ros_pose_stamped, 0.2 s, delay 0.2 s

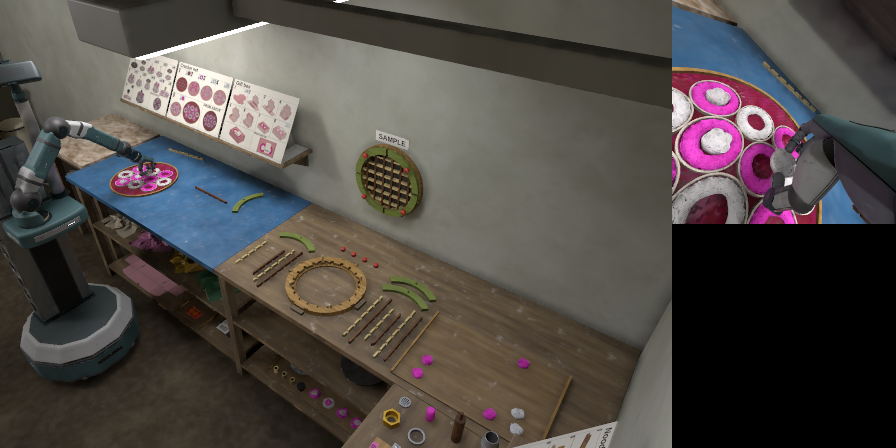R -13 624 53, 0 -1 -100, -9 100 -1, 20, tips 17 22 106, 17 70 107, 6 45 62. Base. Camera 2233 -557 1393, -50 63 -59, 79 62 -1
pose: {position: {x: -0.0130, y: 0.6245, z: 0.0531}, orientation: {x: -0.047, y: 0.999, z: -0.003, w: 0.001}}
gripper: {position: 0.0202}
thumb: {thumb_x: 0.0168, thumb_y: 0.0224, thumb_z: 0.1064}
index: {index_x: 0.0173, index_y: 0.0704, index_z: 0.1075}
middle: {middle_x: 0.0065, middle_y: 0.0446, middle_z: 0.0625}
base: {forward: 0.0000, left: 0.0000, turn_left: 0.000}

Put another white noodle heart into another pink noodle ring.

pose: {position: {x: -0.0254, y: 0.6286, z: 0.0446}, orientation: {x: -0.056, y: 0.998, z: 0.001, w: -0.002}}
gripper: {position: 0.0047}
thumb: {thumb_x: 0.0172, thumb_y: 0.0270, thumb_z: 0.1054}
index: {index_x: 0.0179, index_y: 0.0652, index_z: 0.1060}
middle: {middle_x: 0.0065, middle_y: 0.0446, middle_z: 0.0624}
base: {forward: -0.0001, left: 0.0000, turn_left: 0.000}
